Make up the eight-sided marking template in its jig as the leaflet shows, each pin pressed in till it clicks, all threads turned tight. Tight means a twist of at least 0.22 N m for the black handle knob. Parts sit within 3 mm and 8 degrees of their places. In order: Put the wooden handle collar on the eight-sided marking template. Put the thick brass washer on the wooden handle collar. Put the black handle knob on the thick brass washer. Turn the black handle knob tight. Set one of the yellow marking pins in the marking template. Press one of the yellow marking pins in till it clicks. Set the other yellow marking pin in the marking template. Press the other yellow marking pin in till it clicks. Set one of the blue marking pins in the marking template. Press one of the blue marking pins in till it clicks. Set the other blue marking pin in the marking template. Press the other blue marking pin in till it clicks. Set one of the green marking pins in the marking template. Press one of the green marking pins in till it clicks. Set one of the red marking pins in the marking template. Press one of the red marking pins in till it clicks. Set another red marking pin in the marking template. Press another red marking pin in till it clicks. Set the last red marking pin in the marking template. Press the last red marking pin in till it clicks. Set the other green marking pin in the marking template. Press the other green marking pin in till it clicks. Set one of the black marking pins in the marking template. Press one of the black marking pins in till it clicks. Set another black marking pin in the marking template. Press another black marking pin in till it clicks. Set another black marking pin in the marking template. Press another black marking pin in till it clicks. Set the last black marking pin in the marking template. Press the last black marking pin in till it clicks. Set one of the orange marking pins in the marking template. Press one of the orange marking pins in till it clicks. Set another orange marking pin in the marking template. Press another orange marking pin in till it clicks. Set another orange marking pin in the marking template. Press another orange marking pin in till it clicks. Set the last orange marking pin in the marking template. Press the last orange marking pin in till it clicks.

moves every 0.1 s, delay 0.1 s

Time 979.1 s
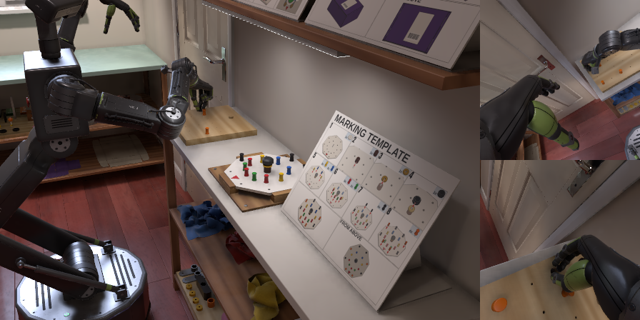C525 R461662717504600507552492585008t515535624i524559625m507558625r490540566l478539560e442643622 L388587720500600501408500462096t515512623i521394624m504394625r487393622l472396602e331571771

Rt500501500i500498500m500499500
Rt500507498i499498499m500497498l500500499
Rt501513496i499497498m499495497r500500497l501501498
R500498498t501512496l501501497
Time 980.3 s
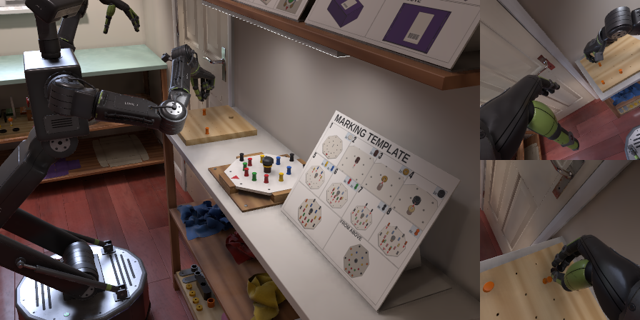C525 R464648706505600507556492582004t515537624i524557625m506556625r491540559l479540554e445637615 L388587720500600500408500462096t515512623i521394624m504394625r487393622l472396602e331571771

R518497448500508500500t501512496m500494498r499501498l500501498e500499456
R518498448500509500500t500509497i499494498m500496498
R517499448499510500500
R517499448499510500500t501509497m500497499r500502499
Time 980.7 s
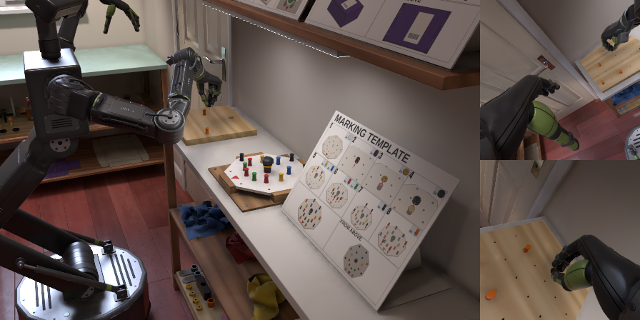C525 R472647684506600506566491574004t515537624i524558626m506555625r490541557l478541552e445637596 L388587720500600501408500462096t515512623i521394624m504394625r487393622l472396602e331571771

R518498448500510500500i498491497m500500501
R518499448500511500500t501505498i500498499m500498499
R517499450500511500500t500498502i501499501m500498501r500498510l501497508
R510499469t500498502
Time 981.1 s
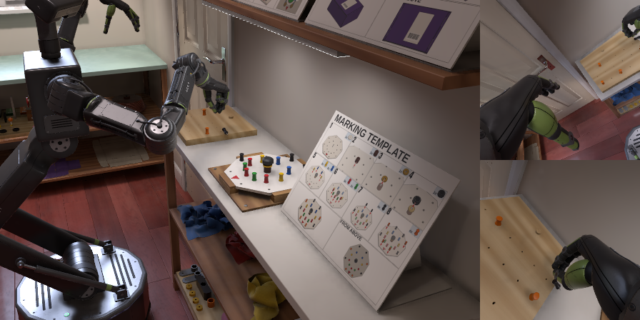C525 R480646661507600505577491563000t515543622i523552624m506553624r490543556l478542551e441638579 L388587720500600501408500462096t515512623i521394624m504394625r487393622l472396602e331571771

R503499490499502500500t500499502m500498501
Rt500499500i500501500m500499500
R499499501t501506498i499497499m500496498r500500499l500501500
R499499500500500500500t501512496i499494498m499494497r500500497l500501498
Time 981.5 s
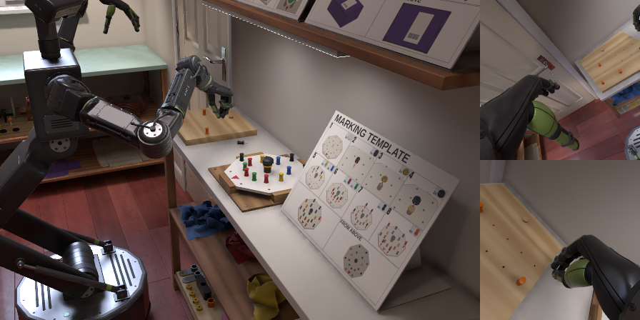C525 R483646653507600504581492559000t515541624i524552625m506551625r490540566l479538559e439637573 L388587720500600501408500462096t515512623i521394624m504394625r487393622l472396602e331571771

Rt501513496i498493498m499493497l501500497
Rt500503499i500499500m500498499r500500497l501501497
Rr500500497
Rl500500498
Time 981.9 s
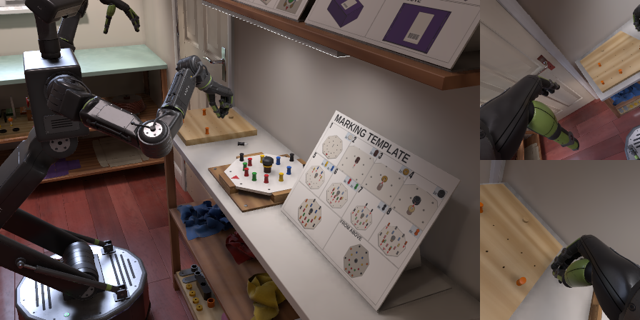C525 R483646653507600504581492559000t515543624i523551625m506550625r490540563l479539557e439637573 L388587720500600501408500462096t515512623i521394624m504394625r487393622l472396602e331571771

Rt500501500i500502501r500500498l500500499
Rt499488503i501515504m498492491r500500499
Rt500473504i500533504m498487474r500500502
Rt498461502i494544499m499491458r500501503l500500502
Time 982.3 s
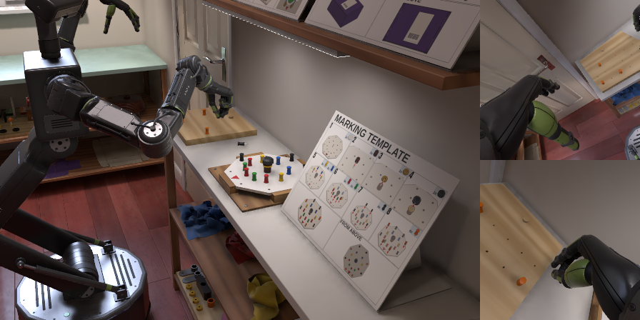C525 R483647653507600504581492559001t515537626i525560628m505546620r490540560l479540555e439637573 L388587720500600501408500462096t515512623i521394624m504394625r487393622l472396602e331571771

Rt500460498i491537496m501500462r500500504
Rt501471496i493524495r500501503
Rt501482496i496512496r500500502l500500502
Rm501502497r500500502
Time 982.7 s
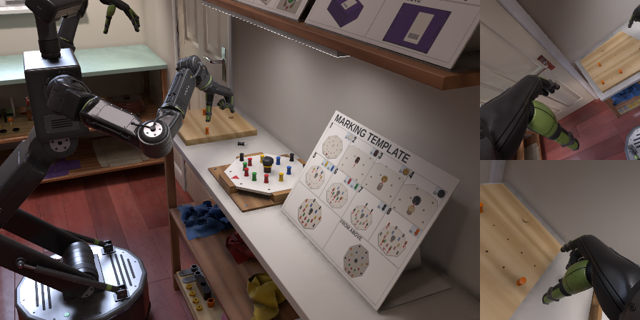C525 R483647653507600504581492559064t515493625i517603625m506542577r490541564l479540557e439637573 L388587720500600501408500462096t515512623i521394624m504394625r487393622l472396602e331571771

Rm500502497l500500502
Rt500503501i499497501l500499502
R502502498498496497500t500511501i500482501
R507506495495491493500i500483501
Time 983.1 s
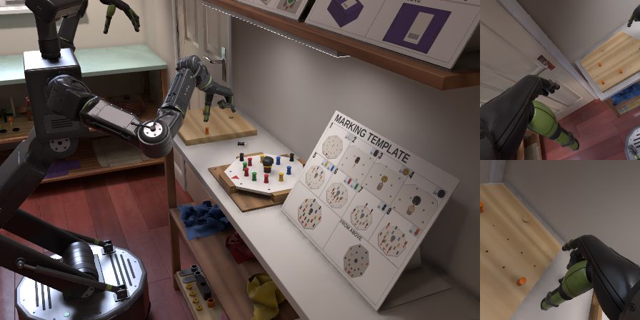C525 R483647653507600504580492559069t515489624i515604624m506544574r490541566l478539559e439637573 L388587720500600501408500462096t515512623i521394624m504394625r487393622l472396602e331571771

R509508494493488491500t500513500i500487500
R509507495492487491500t499511500i499488500
R507506495492486490500t500513500i500486500
R506506496493486490500t500513500i500487500
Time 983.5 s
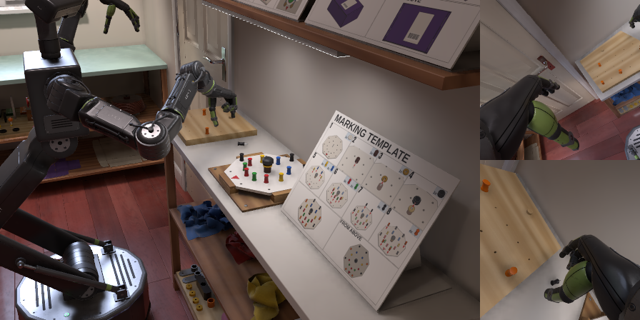C525 R488650651520598496567489573043t515505624i515583625m506544574r490541566l478539560e438638571 L388587720500600501408500462096t515512623i521394624m504394625r487393622l472396602e331571771

R505506496493487490500t500511500i500488500
R505506496492487490500t500510500i500489500
R506506496492486490500t500509500i500495500
R506505496493486490500t500509500i500495500
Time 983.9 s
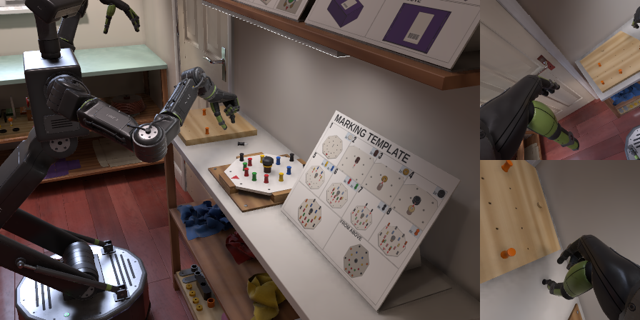C525 R491653649536593490549490587022t515519625i515568625m506544574r490541566l478539560e436638568 L388587720500600501408500462096t515512623i521394624m504394625r487393622l472396602e331571771

R506505496493487490500t500501500i500498500
R506506495493487490500t500503499i500492499m500500499r500500499l501501499
R506507495492486491500t500505500i500498500m500500501r500499500l501500500
R507508495492486491500t500505500m500500501
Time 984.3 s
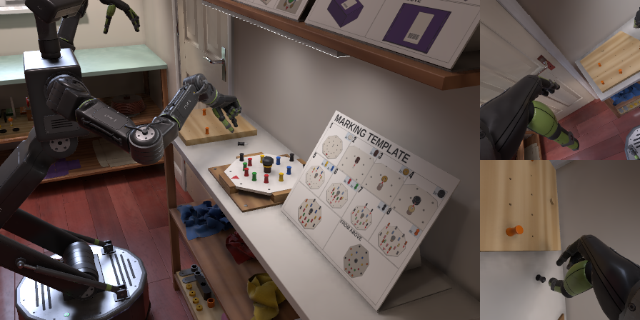C525 R495656647551585489529494595014t515524624i515563625m506544573r490541566l479539559e434638565 L388587720500600501408500462096t515512623i521394624m504394625r487393622l472396602e331571771

R509508494494488491500t500504500r500500501
R510509493495490492500t500501500
R508510494496493495500t500501500
R504510497498497498500
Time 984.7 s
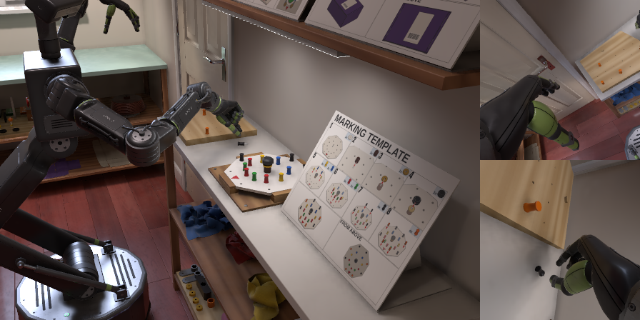C525 R500659644563577491513501599010t515528624i516564626m506544574r490540566l479539560e432638562 L388587720500600501408500462096t515512623i521394624m504394625r487393622l472396602e331571771

R500506499
hold
hold
hold
hold
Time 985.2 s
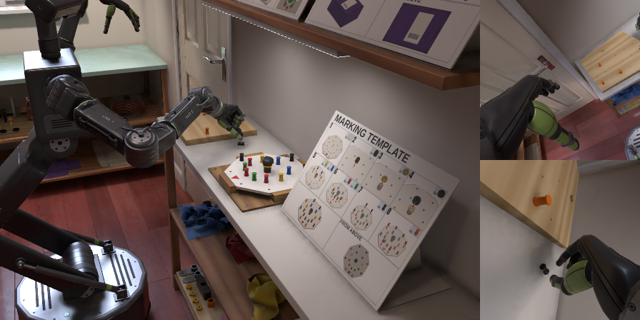C525 R500662644564577491511502599010t515529624i516564626m506544574r490540566l479539560e432639561 L388587720500600501408500462096t515512623i521394624m504394625r487393622l472396602e331571771

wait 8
R499499501
R499499502
hold
hold
R501503498500501500500
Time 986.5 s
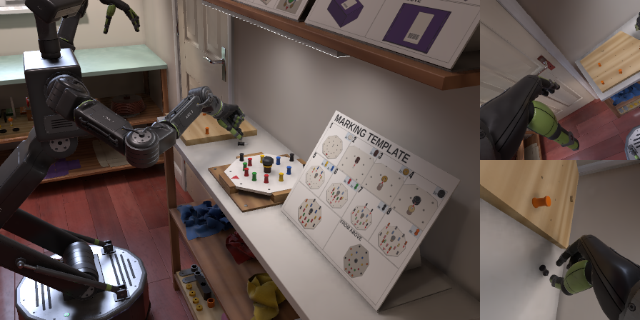C525 R500662644563577491511502599010t515529624i516564626m506544574r490540566l479539560e432639562 L388587720500600501408500462096t515512623i521394624m504394625r487393622l472396602e331571771

R502506496500502500500
R501508497500502500500
R499508499
R499507500
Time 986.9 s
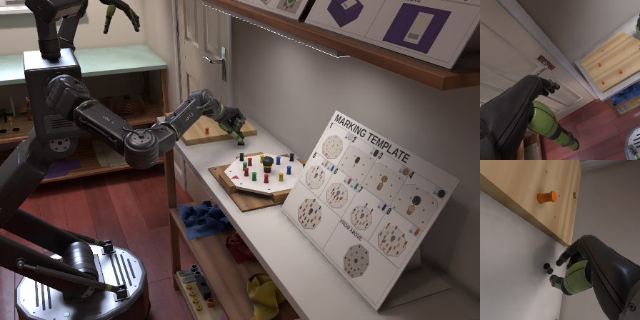C525 R501665643563577490514502599010t515529624i516564626m506544574r490540566l479539560e431640561 L388587720500600501408500462096t515512623i521394624m504394625r487393622l472396602e331571771

R499504500
R499502500
hold
hold
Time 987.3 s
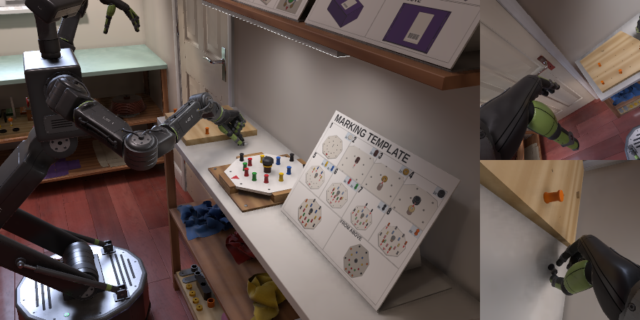C525 R501667643563577490514502599010t515529624i516564626m506544574r490540566l479539560e431641561 L388587720500600501408500462096t515512623i521394624m504394625r487393622l472396602e331571771

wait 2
R499500500
R499502500
R499502500
R499501500
R499501500
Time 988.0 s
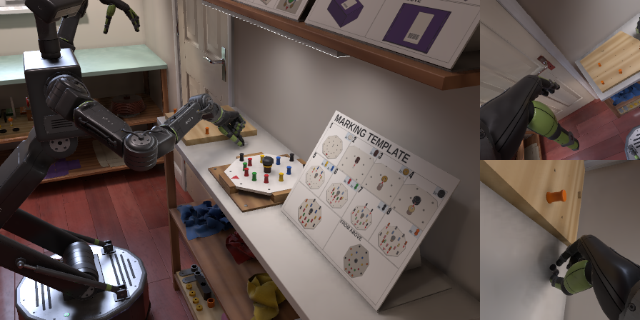C525 R501668643563577490514502599010t515529624i516564626m506544574r490540566l479539560e431641561 L388587720500600501408500462096t515512623i521394624m504394625r487393622l472396602e331571771

R499501500
R499501500
R499502500
R499499500
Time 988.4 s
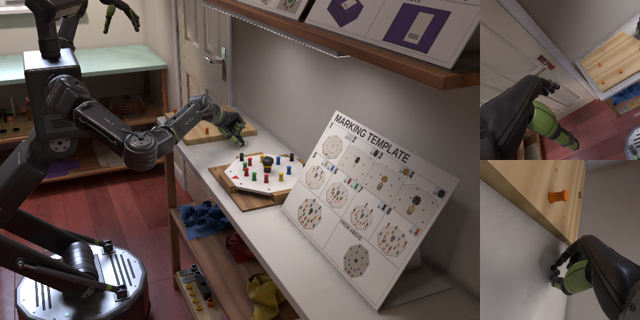C525 R501669643563577490514502599009t515529624i515564625m506544574r490540566l479539560e431641561 L388587720500600501408500462096t515512623i521394624m504394625r487393622l472396602e331571771

hold
R500499500
hold
Ri499501500
hold
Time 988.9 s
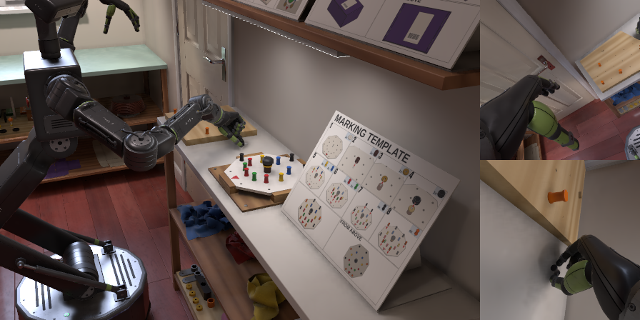C525 R501669643563577490514502599010t515529624i515564625m506544574r490540566l479539560e431641561 L388587720500600501408500462096t515512623i521394624m504394625r487393622l472396602e331571771

Rt500503500i500497500
Rt500505500i501495500
Ri501495500
Rt500505500i501494500
Rt500504500i501494500
Rt500504500i501494500
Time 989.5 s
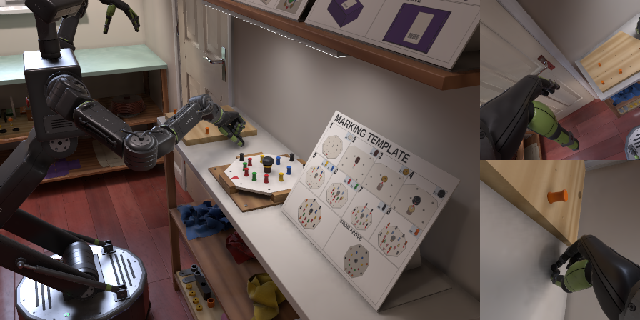C525 R501668643563577490514502599003t515534624i516560626m506544574r490540566l479539560e431641561 L388587720500600501408500462096t515512623i521394624m504394625r487393622l472396602e331571771

Rt500503499i501495498m500500499r500500499
Rt500505498i501493497m500500497r500500497l500500498
R500501499l500500497
Rt501507498m500500497r500500497
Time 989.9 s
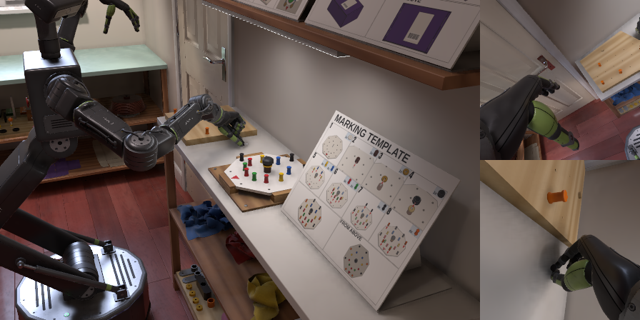C525 R501668643563577490514502599001t515534625i516558626m506544574r490540565l479539559e431641561 L388587720500600501408500462096t515512623i521394624m504394625r487393622l472396602e331571771

Ri501494499m500500497r500500497l500500498
Rm500500497l500501498
Ri501493499m500500497r499501498
Rt501507498
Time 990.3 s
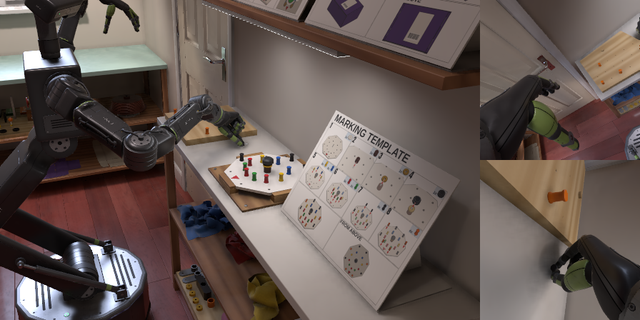C525 R501668643563577490514502599001t515535624i516558626m506544570r491540562l479539556e431641561 L388587720500600501408500462096t515512623i521394624m504394625r487393622l472396602e331571771

R500501500t501508498i501492497r499501498l500501499
Rm500500499
Rl500501499
Rm500500499
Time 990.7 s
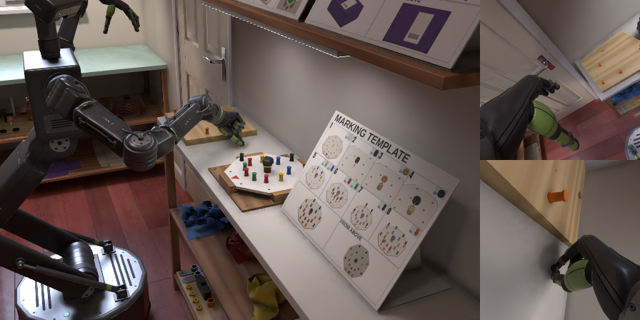C525 R501668643563577490514502599001t515535624i516557626m506544568r490541560l478540555e431641561 L388587720500600501408500462096t515512623i521394624m504394625r487393622l472396602e331571771

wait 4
R500498500
R499496500
R499493500t501507498i501493498m500500499
R499490500t501506499i501494499
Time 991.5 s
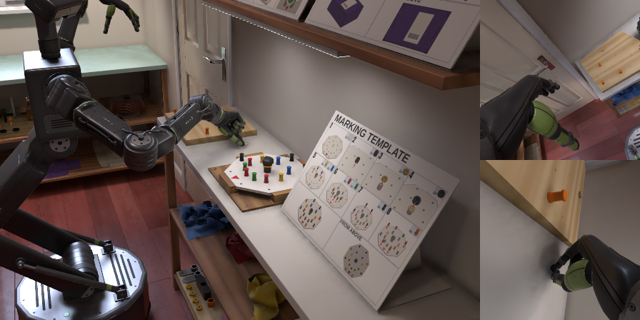C525 R501668643563577490514502599001t515535624i516558626m506544567r490541560l478541554e431641561 L388587720500600501408500462096t515512623i521394624m504394625r487393622l472396602e331571771

R500488500m500500501l501499500
R500486500r500500501
R499485500t501507498
R499485501
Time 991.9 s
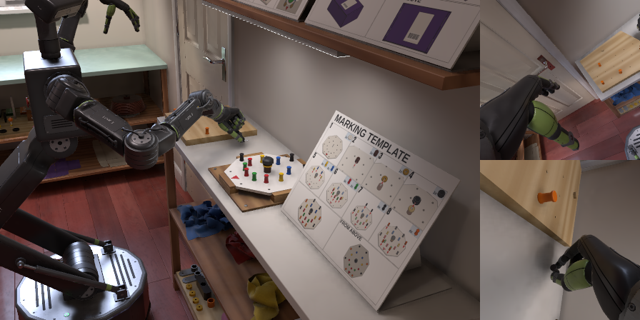C525 R501664643563577490514502599001t516535625i516558626m506544568r490541560l478540554e431640561 L388587720500600501408500462096t515512623i521394624m504394625r487393622l472396602e331571771

R499490500
hold
hold
hold
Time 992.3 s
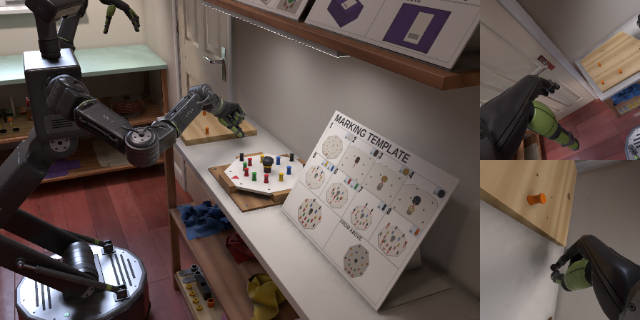C525 R501660643563577490514502599001t516535625i516558627m506544568r490541560l479540554e432638562 L388587720500600501408500462096t515512623i521394624m504394625r487393622l472396602e331571771

R497492504503503505500
R495486508506505511500
R494486511507506514500
R493490512507506514500
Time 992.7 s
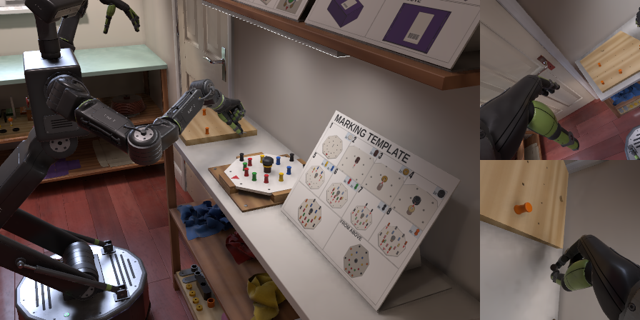C525 R499657645554584492518498598001t516535625i516558627m506544568r490541560l479540554e433638564 L388587720500600501408500462096t515512623i521394624m504394625r487393622l472396602e331571771

R493492511508507514500
R493493510508507515500
R494495509508507515500
R494495509508507515500
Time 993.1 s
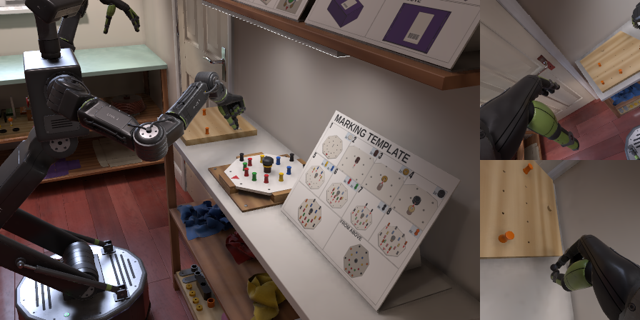C525 R496654650534594498529491595001t516535625i516558627m506544568r490541560l479540554e437637569 L388587720500600501408500462096t515512623i521394624m504394625r487393622l472396602e331571771

R494496508508507514500
R494496509508506514500
R494497508508506515500
R495497508508507515500
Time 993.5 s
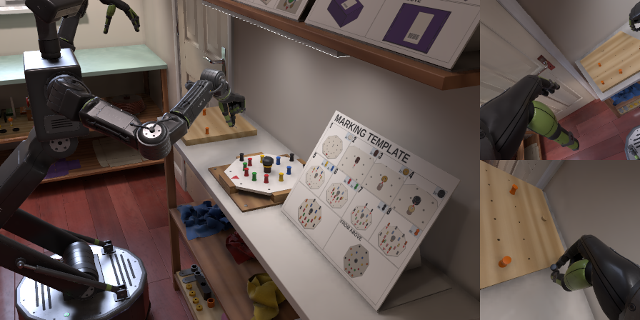C525 R493654654513599508540488591001t516535625i516558627m506544568r490541560l479540554e438638572 L388587720500600501408500462096t515512623i521394624m504394625r487393622l472396602e331571771

R495497508508507514500
R494497508508507514500
R494498508508506515500
R494498508508506515500
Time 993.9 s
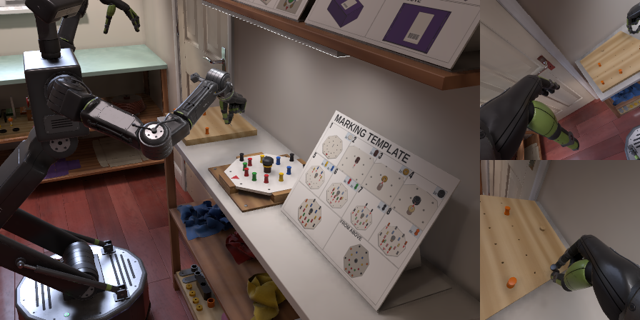C525 R490653658492598519552488584001t516535625i516558627m506544568r490541560l479540554e439639575 L388587720500600501408500462096t515512623i521394624m504394625r487393622l472396602e331571771

R494498508508507514500t500506499i501493498
R493499508508507514500
R493499509508507515500
R493499509508507515500
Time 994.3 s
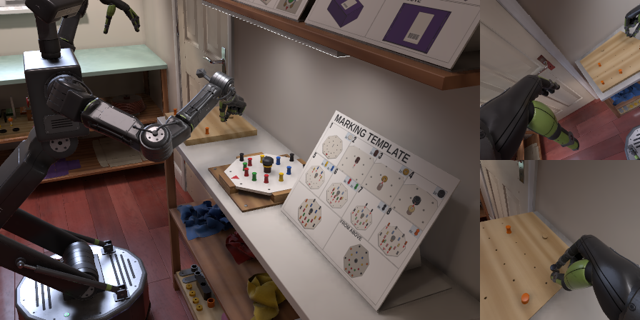C525 R487652663474591532563490577001t515535625i516558627m506544568r490541560l479540554e439642577 L388587720500600501408500462096t515512623i521394624m504394625r487393622l472396602e331571771

R492499510508506514500
R491500511508506514500e498506500
R490502513508507515500
R489504513508506514500
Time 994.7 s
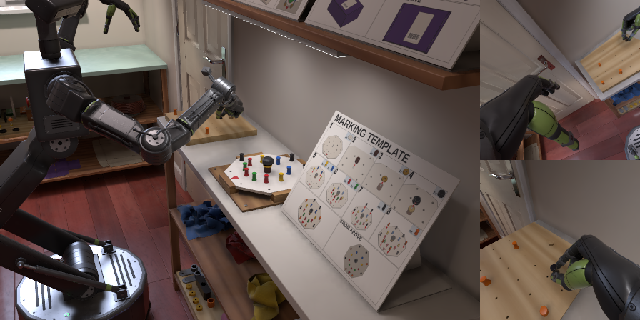C525 R483652668459579546571496570001t515535625i516558627m506544568r490541560l479540554e438645578 L388587720500600501408500462096t515512623i521394624m504394625r487393622l472396602e331571771

R491508510506504509500
R495511505
R498507502
hold
